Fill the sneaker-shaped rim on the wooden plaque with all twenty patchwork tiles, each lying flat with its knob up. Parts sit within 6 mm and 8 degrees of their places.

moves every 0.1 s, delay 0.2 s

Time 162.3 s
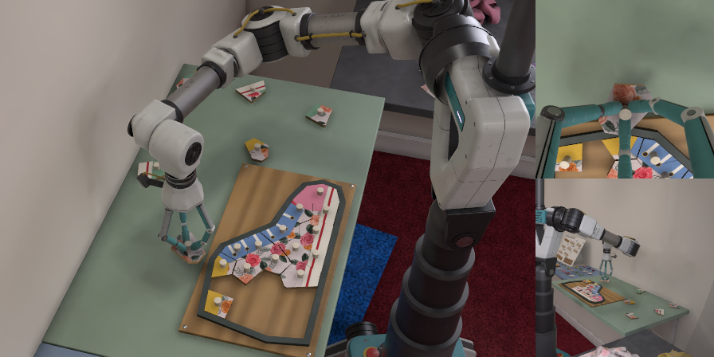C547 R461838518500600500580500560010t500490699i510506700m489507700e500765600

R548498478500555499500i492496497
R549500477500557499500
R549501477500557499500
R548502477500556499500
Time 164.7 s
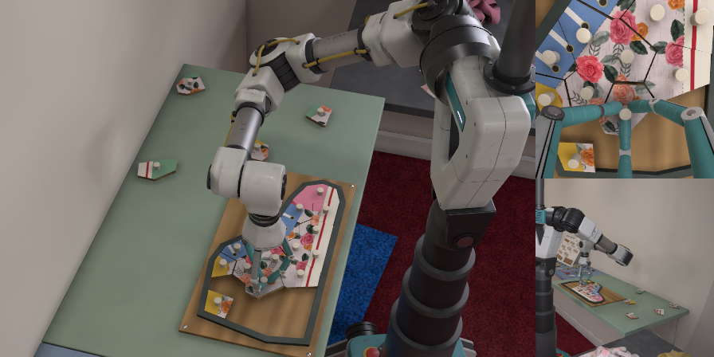C547 R500847501500600500564500423009t500490699i509506700m489507699e505780592

Rt500499500i501500500m499500500
Rt500499500i501501500m499501500
Rt500498500i502501500m498501500
Rt500497500i502501500m498501500
Rt500494500i505503500m496502500
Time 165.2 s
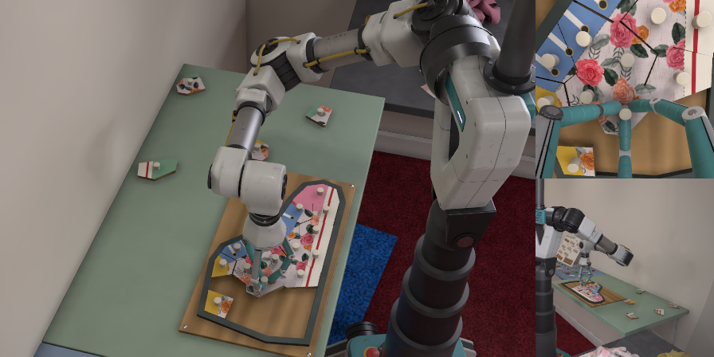C547 R500847502500600500564500423013t500489699i511506700m488507699e506780593

Ri504502500
Rm499501500
hold
hold
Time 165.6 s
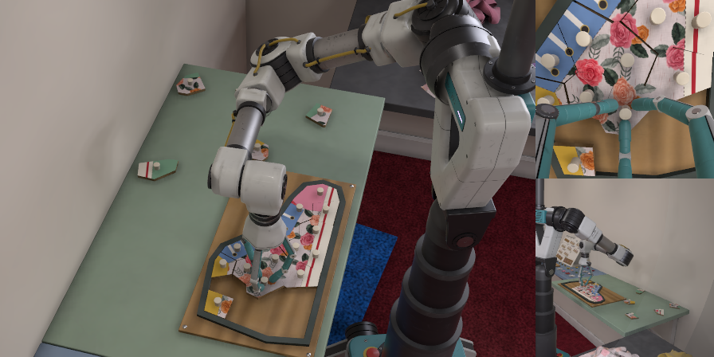C547 R500847502500600500564500423023t500482699i516509700m485509699e506780593

hold
R499492501t500497500i502502500m497501500
R499483502
R499476508i502501500
R499477517t500499500
R497483534
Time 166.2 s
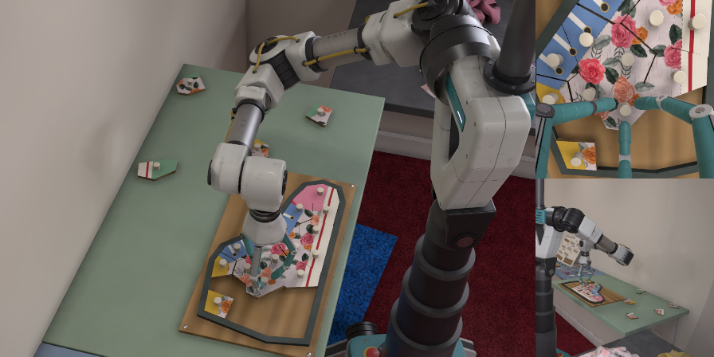C547 R500841503500600500564500423028t500480699i518510700m482510699e505779593

R496490549
R496496566
R496499576
R495499582
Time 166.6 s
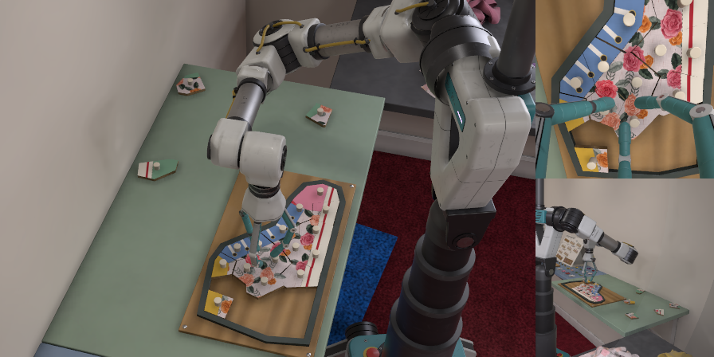C547 R499837519500600500564500423029t500479699i518510700m482510699e509774607

R495499583
R495499584e548463562
R495499584
R495500584
